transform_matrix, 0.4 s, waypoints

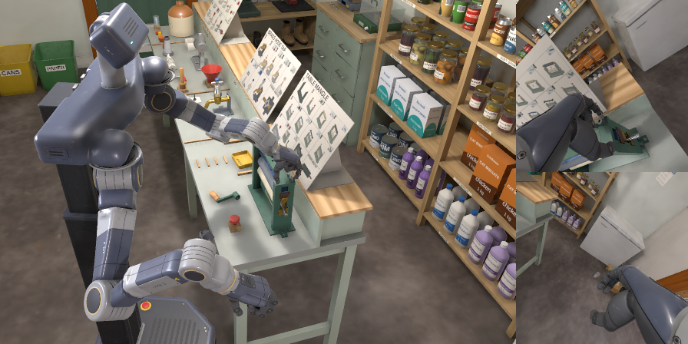R 430 -442 322, 0 0 -100, 97 26 0, 40, tips 15 20 124, 23 74 125, 6 75 125, -10 40 66, -21 39 59. L 514 150 249, -1 1 -100, -89 -45 0, 35, tips 15 -14 125, 15 -83 125, 7 -44 74, -10 -41 66, -21 -39 59. Base. Camera 462 -1120 1243, -3 79 -61, 100 5 2
right matrix: -0.257 0.966 0.004 0.430 0.966 0.257 0.002 -0.442 0.001 0.004 -1.000 0.322; gripper: 0.040; thumb: 0.015 0.020 0.124; index: 0.023 0.074 0.125; middle: 0.006 0.075 0.125; ring: -0.010 0.040 0.066; little: -0.021 0.039 0.059
left matrix: 0.455 -0.890 -0.006 0.514 -0.890 -0.455 0.005 0.150 -0.007 0.003 -1.000 0.249; gripper: 0.035; thumb: 0.015 -0.014 0.125; index: 0.015 -0.083 0.125; middle: 0.007 -0.044 0.074; ring: -0.010 -0.041 0.066; little: -0.021 -0.039 0.059
base: 0.000 0.000 0.000

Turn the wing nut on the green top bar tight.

right matrix: -0.257 0.966 0.003 0.430 0.966 0.257 0.002 -0.442 0.001 0.004 -1.000 0.322; index: 0.023 0.075 0.125; little: -0.022 0.039 0.059
left matrix: 0.456 -0.890 -0.004 0.497 -0.890 -0.456 0.005 0.137 -0.007 0.001 -1.000 0.249; gripper: 0.033; index: 0.016 -0.078 0.125; middle: 0.007 -0.044 0.073; ring: -0.010 -0.041 0.065; little: -0.022 -0.039 0.058
